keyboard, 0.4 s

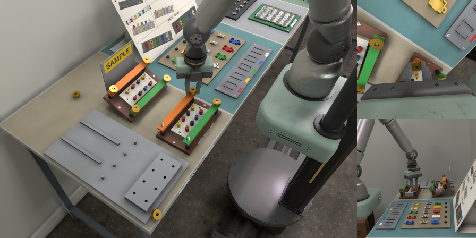R 57 686 700, 0 100 0, 100 0 7, 24. Base. Camera 755, 1 77 64, 100 -2 0

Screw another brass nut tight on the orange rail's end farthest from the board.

> e51 x6
